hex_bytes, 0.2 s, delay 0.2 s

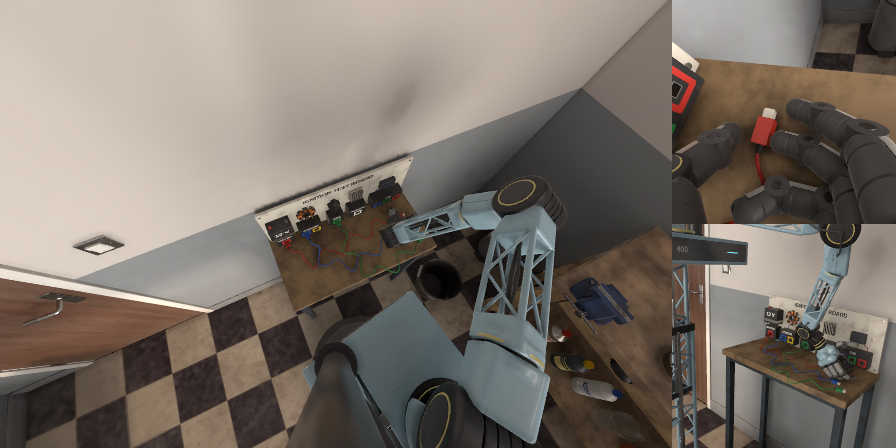R 327 1118 514, 38 73 57, 59 28 -76, 28, tips 0 -54 176, 30 10 178, 0 -3 168, -30 -25 119. Base. Head 56 66. Camera 1130, 0 91 41, 100 0 0

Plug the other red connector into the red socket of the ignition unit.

8177FC7E8800800800D0E800800800800800800800800800800800800800800800800800
